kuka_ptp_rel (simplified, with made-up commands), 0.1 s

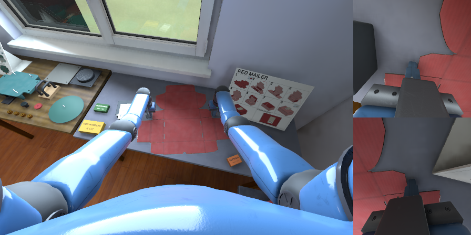R joints 6 40 33 0 -73 -8, 625 -277 12, 0 0 -100, 3 -100 0, 0. L joints -6 40 32 0 -72 4, 627 157 12, 0 0 -100, -3 -100 0, 0. Torso joints 717. Base. Head -2 59. Camera 94 -2 867, 51 -2 -86, -4 -100 0

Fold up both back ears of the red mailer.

R: PTP_REL {A1 -0.02, A2 -0.08, A3 0.19, A4 -0.01, A5 -0.10, A6 0.02}
R: GRIP(0.2)
L: PTP_REL {A1 0.02, A2 -0.06, A3 0.14, A4 0.01, A5 -0.07, A6 -0.02}
L: GRIP(0.2)
